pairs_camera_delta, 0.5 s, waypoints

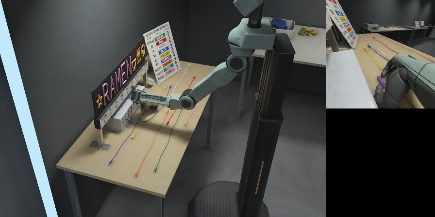R -98 -21 2512, -19 41 89, 93 -21 30, 16, tips 22 31 128, 23 81 130, 8 53 89, -13 48 79. Base. Camera 2305, 0 -81 -59

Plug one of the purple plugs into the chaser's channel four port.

position x=+0 y=+2 z=+1 rotation rx=+0.0 ry=+0.0 rz=-0.1 grip=-9 thumb thumb_x=+0 thumb_y=+5 thumb_z=+0 index index_x=+1 index_y=-8 index_z=+0 middle middle_x=+0 middle_y=+0 middle_z=+0 ring ring_x=+0 ring_y=+0 ring_z=+0
